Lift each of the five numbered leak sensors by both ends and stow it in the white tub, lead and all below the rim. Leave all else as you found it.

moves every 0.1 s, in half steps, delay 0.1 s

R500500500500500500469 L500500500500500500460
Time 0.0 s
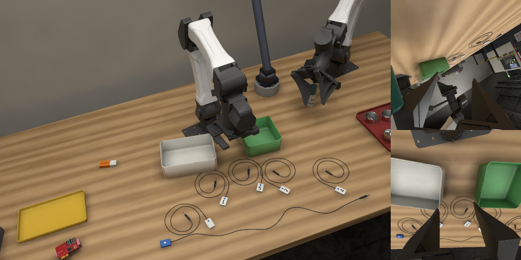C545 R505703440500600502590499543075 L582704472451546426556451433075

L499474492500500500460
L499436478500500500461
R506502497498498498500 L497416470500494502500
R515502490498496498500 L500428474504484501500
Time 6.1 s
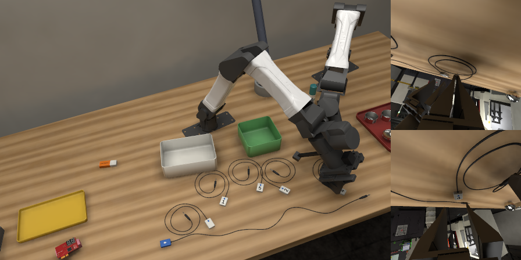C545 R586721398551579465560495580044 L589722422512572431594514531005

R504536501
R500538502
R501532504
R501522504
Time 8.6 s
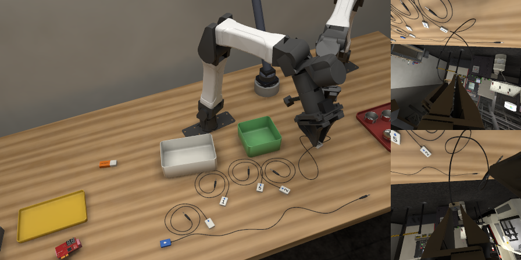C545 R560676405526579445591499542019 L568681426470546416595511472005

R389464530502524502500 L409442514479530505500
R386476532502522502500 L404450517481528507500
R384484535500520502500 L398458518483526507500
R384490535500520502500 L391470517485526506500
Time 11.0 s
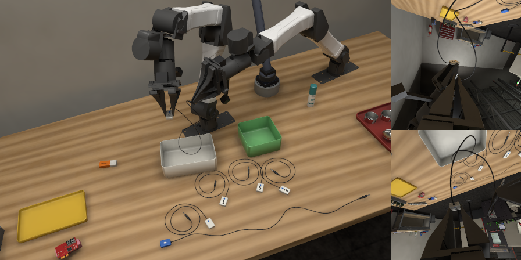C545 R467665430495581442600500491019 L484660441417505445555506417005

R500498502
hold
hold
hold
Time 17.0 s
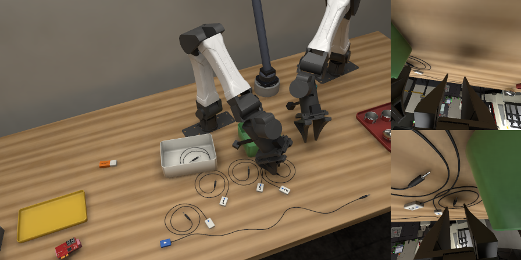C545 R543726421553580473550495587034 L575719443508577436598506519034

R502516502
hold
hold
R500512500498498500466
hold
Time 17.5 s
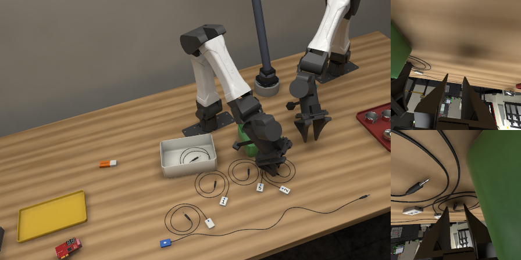C545 R543727421553580473550496586033 L575719443508577436598506519034

R501512504
R499512506502500502500
hold
hold
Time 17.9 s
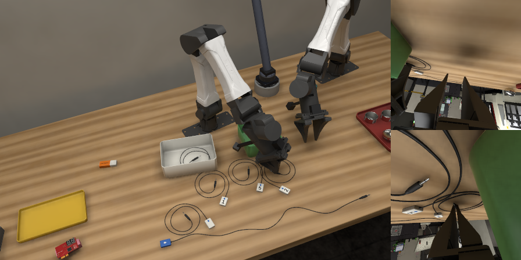C545 R543727420554579472550497586005 L575719443508577436598506519034

R497502505
R497482507
R499458506503502504500 L502494500498500500500
R501434496502508502500 L504494499494504503500
R513426490502516502500 L506494499492506503500
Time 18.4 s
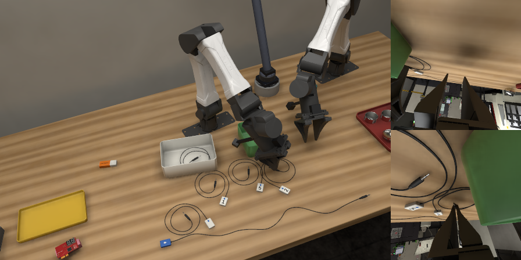C545 R543723421552581473551496586005 L575718443508576436598506519034

R527432494502522502500 L502494502490510504500
R542448499500528502500 L502494502488512504500
R553462502500532502500 L503494504488514504500
R565474502500536502500 L503494504489516506500
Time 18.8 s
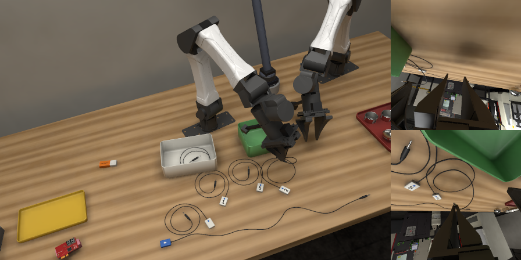C545 R549711420546582466564495577005 L576718443502572431599509512034

R571488501500538500500 L502494502487516506500
R569504503500538500500 L504496501487516506500
R564518506498536500500 L502496502487516506500
R556532505496534501500 L502496500489516506500
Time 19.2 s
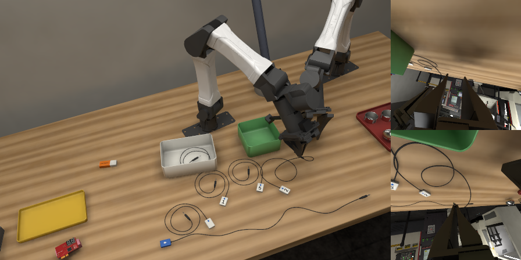C545 R563711421535582454583496555005 L577718444490566425599513499034

R543546503496530501500 L502496498489514506500
R522556501496524501500 L501498496491512506500
R504562499496518499500 L499498496493508505500
R494560499496512501500 L499498496494506503500
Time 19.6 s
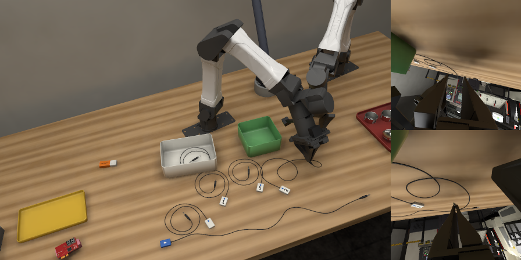C545 R568719421526581447591497541005 L577718444482561423598516490034

R494550501
R498534500
hold
R500508502
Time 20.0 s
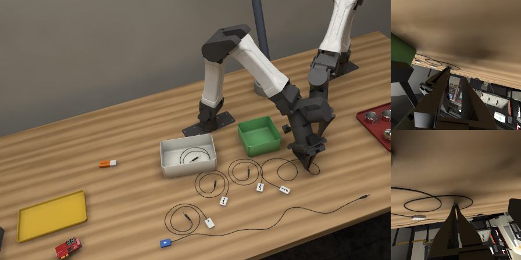C545 R567727421524580445593498538005 L576718443481560422598517489034

hold
hold
R500506500500500500539
hold
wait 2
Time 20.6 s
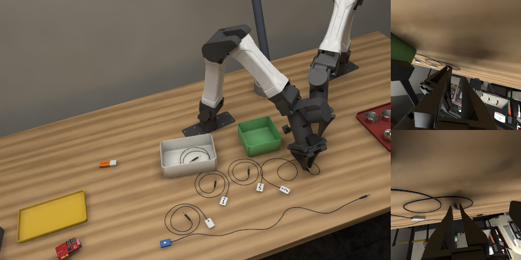C545 R568727421525580445593497538028 L576718443481560422598517489034

hold
hold
R498494502
R498474502
R497450494502496502500 L499494492502498500500
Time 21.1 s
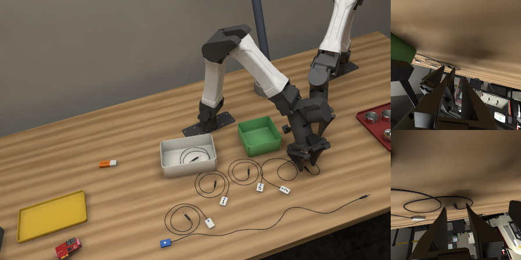C545 R567727422524580446592498538044 L576718443481560422598517489034

R499430478502490500500 L493492481506494497500
R492430463504482499500 L486490466511488494500
R474448449504476499500 L485492456515482494500
R456472442504470499500 L480498452519480493500
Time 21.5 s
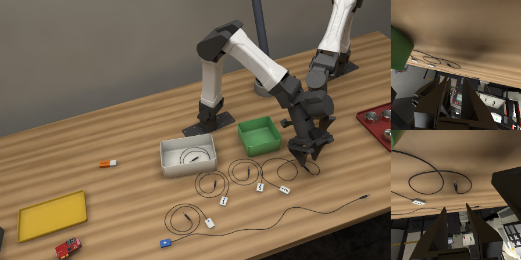C545 R565715415529582451588497548044 L574716437488565425599514497034

R446494442502466500500 L478504451519478491500
R445510444500464498500 L478510451517478491500
R444522452497466494500 L480518451515478494500
R447534470497470494500 L483524456514480496500
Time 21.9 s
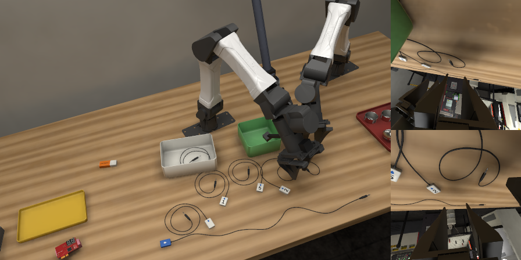C545 R554716404540582460574496567044 L570717427502574432599509513034

R452540491495476497500 L484528462512484496500
R466532501495482497500 L490524475510488496500
R482514503 L496516486
R496500499
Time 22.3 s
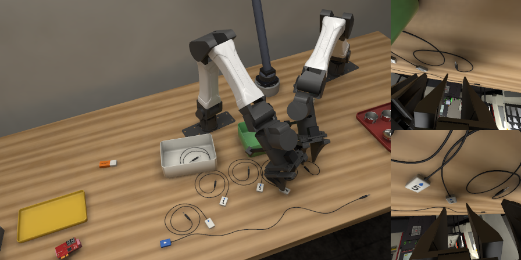C545 R547723404546581464566496575044 L568721422509577437597507521034

hold
hold
R497512496 L496520499500498498500
R495526495 L493536497
R495532497 L496540499
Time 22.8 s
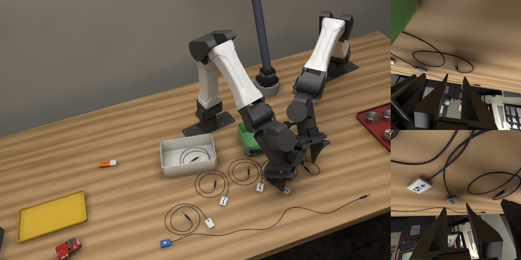C545 R547723403547580463565497576044 L568722422509577437597506521034

R498528498 L498532502
R500518500 L498520502
R500510502502500500500
L500512502
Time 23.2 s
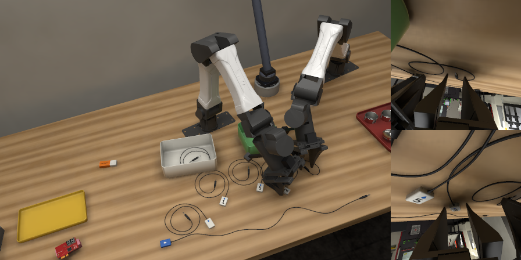C545 R547728403547580463565497576044 L567726421509577437597506522034

hold
R498508500502500500460 L499514504502500498466
R500508500502500500460
R500508502502500500460 L500512502502500500500
R500508502502500500480
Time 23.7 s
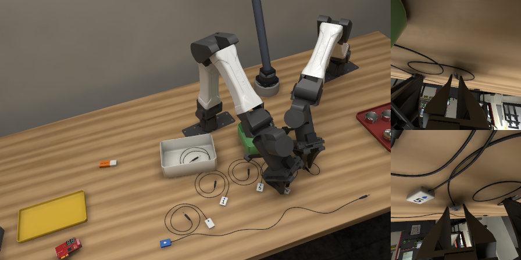C545 R547728403547580463565497576020 L567726421510577437597505522007

R500506502 L493510505
R498490500 L495494505
R498470502 L498472502
R498442502500502500500 L494446503498506500500
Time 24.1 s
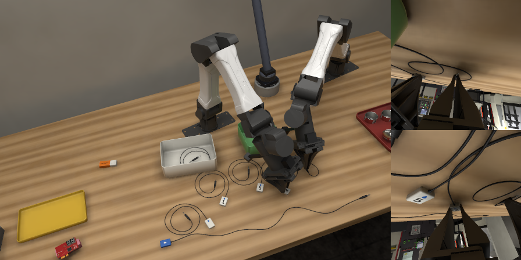C545 R546727403547580463566497575019 L567726421510577437597505522005

R496418499498506498500 L486420504494512501500
R489406494498512498500 L484404502488516502500
R484404501500514498500 L478396501484520502500
R475406506500518500500 L470398505482522501500
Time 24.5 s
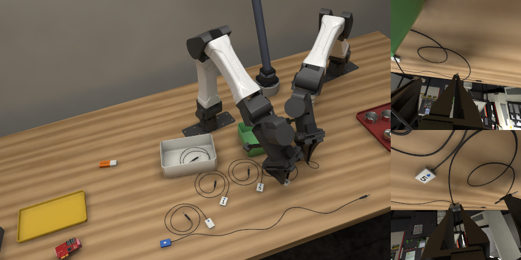C545 R545714403545581462568496573019 L566715422507576435599505516005

R465406510500520500500 L462402506480526501500
R457410513498522500500 L453406509480528501500
R450414516498526500500 L447410510478530503500
R442420519500526500500 L437414512476530504500
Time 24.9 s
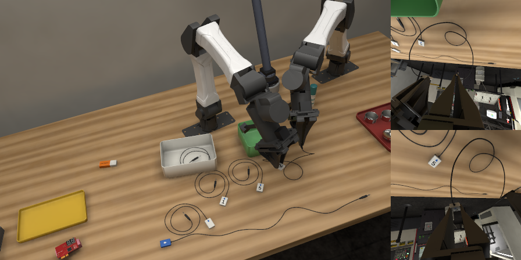C545 R539697405540581456577496564019 L560697423495567426600506499005

R434426520500528500500 L429420513475532506500
R423434524498528500500 L420428517475534508500
R416440530498528500500 L412432520475534508500
R410448532498528500500 L406440523475534510500
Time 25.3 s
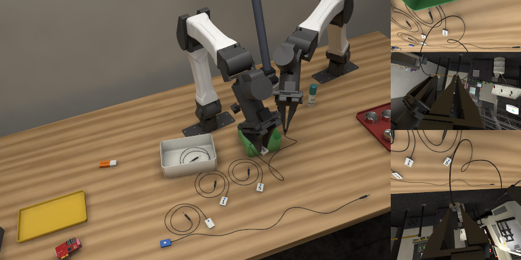C545 R527683409531581450587497549019 L546683426477555420597508477005

R410454532498528500500 L403446525475532510500
R406460533500530500500 L399450524476532512500
R404464533500528500500 L397454526478532514500
R402468536500528498500 L394462523478534514500
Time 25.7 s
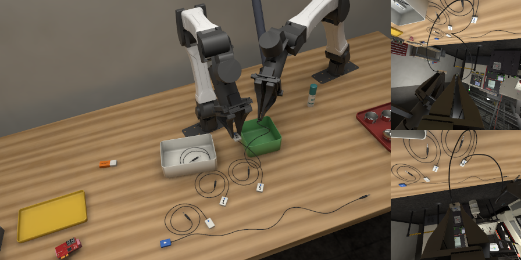C545 R507674415519581444596497528019 L525672431453538420588508453005

R405470537498526498500 L396472522480532513500
R406474535498524498500 L398478522482530513500
R410476534498522500500 L402480523484528513500
R414478534500520500500 L408478523486528512500
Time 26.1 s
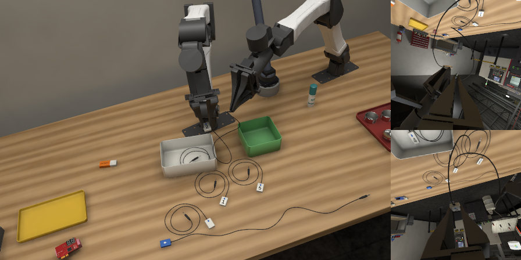C545 R490669421510580441599497512019 L508667435437524427577509437005

R422480533500518498500 L414480522488526512500
R433484527498516498500 L424482518488522512500
R441486523498514500500 L431484515490518512500
R452490518500510500500 L445488513491516509500
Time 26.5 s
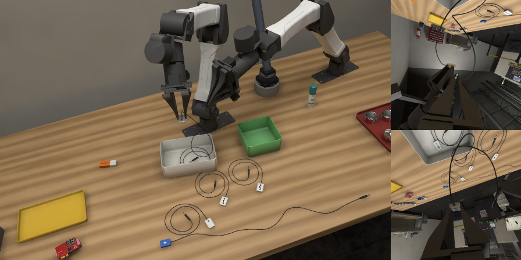C545 R473665428501580439600497497019 L490662440423511438563509423005

R463492512500508498500 L457492511493512507500
R481496507 L475498506497508505500
R492496503500502500500
hold
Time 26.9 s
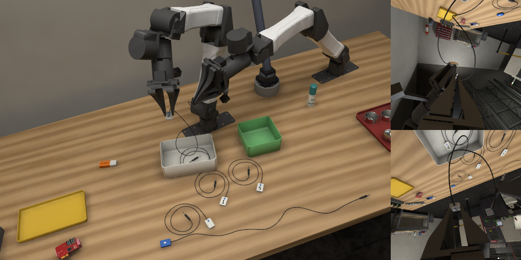C545 R466664430498580439600496492019 L484661441419506442558509419005

hold
hold
L494500501
hold
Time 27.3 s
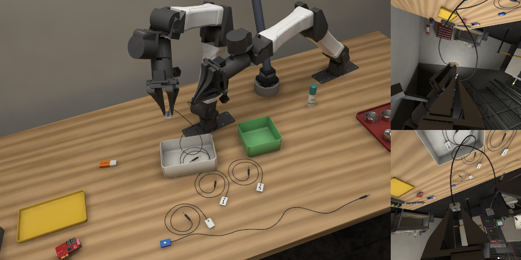C545 R466664430498579439600497492019 L484661441418506443558509419005

hold
hold
hold
hold
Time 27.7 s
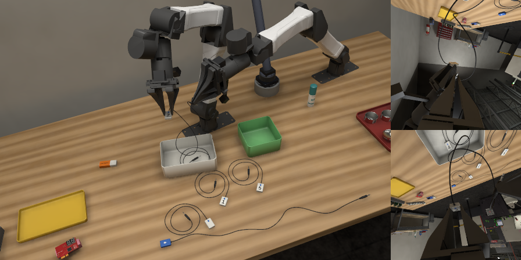C545 R466664430498579439600497492019 L484661441418506443557509419005

hold
hold
hold
hold
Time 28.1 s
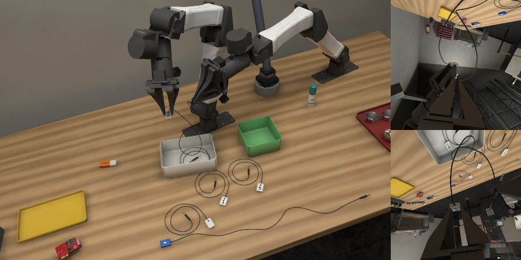C545 R466664430498579439600497492019 L484661441418506443557509419005

hold
hold
hold
R500524510502498500500 L494522513501502496500
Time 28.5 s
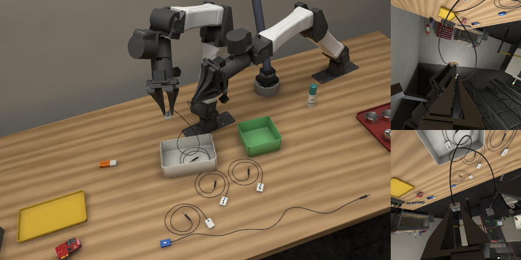C545 R466664430498579439600497492019 L484661441418506443557509419005

R499550520504498497500 L493544521505502491500
R499580518506496497500 L495570519508502489500
R499594506506494499500 L499578508510500486500
R500602498508494499500 L500576498510500486500
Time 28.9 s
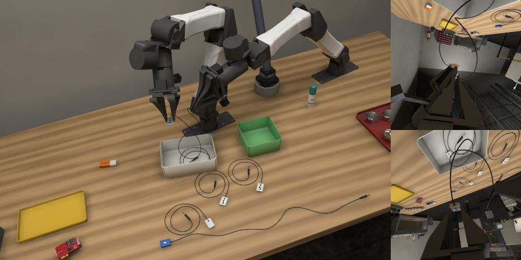C545 R466675432500581442600496494019 L483671444418514444557508418005

R499602494508494499500 L497578494510500486500
R502602489506494499500 L495588493512502486500
R502604488506494499500 L498596488512502484500
R502602488508494499500 L500598486511500482500
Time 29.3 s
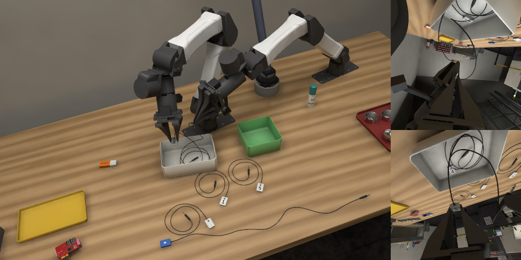C545 R466696431504584446600494498019 L482686442420525446557509419005

R502602488508494499500 L500596486512500484500
R503596491508494499500 L500584490512500486500
R502584498506496497500 L501572494510500486500
R500564502506496499500 L501554496506500489500
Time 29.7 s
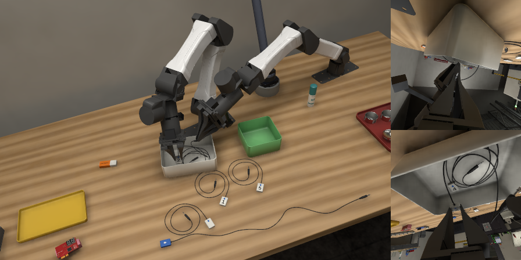C545 R466715429507586450600493502019 L482703441423537448558509419005

R502546502 L503540493505500493500
R500526502502498500500 L502524498
L502514498
hold
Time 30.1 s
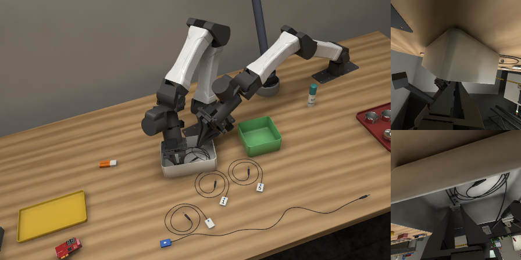C545 R466722429508587452600493503019 L482709441424541450558509419005

hold
R500504500500500500515 L502510498502500498529
hold
hold
R502502500
